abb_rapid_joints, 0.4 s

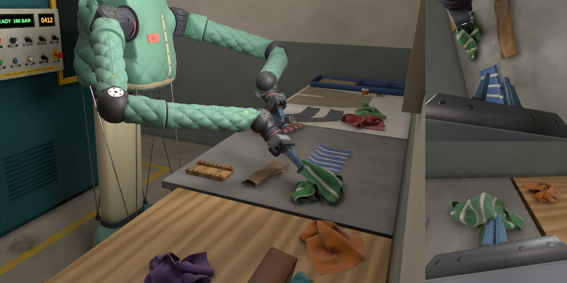R joints 55 44 -71 91 11 -60 55, 976 -315 892, 81 -19 -55, -2 -95 30, 2. L joints 73 30 -92 105 40 -54 -36, 815 -70 939, 55 -39 -74, -61 42 -67, 29. Torso joints 756. Base. Camera 1350 -1549 1393, -47 82 -32, 86 51 2
T_ROB_R: MoveAbsJ [55.4,44.0,-70.9,90.9,10.9,-59.6,55.0], vmax, fine, tool0;
T_ROB_R: g_MoveTo 1.9;
T_ROB_L: MoveAbsJ [73.4,30.4,-92.1,105.1,40.0,-53.9,-36.2], vmax, fine, tool0;
T_ROB_L: g_MoveTo 28.5;
Set_torso [756.2];
Set_base [0.0,0.0,0.0];

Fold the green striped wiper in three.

T_ROB_R: MoveAbsJ [58.4,45.5,-74.9,92.4,11.4,-58.9,43.5], vmax, fine, tool0;
T_ROB_R: g_MoveTo 0.0;
